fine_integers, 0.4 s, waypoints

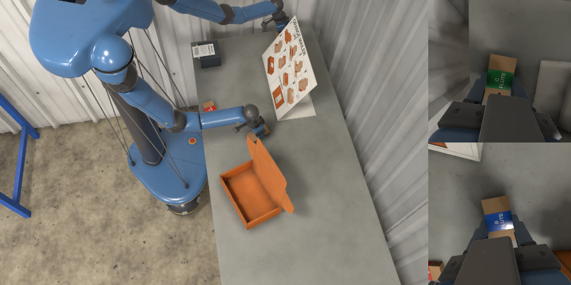R 525 7 812, 14 15 -98, 74 -68 0, 54. L 518 645 813, 26 8 -96, 30 -95 0, 54. Base. Camera 683 -882 2404, -19 43 -88, 96 29 -6
52533,653,81186,-27864,-12275,-2949,5377,51789,64522,81284,-30335,-4657,-4236,5358,0,0,0

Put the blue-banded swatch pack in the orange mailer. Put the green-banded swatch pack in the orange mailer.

49833,-2349,86859,-28820,-10206,-2992,5139,47920,62359,85646,-30304,-4321,-5499,5088,-1,2,-8
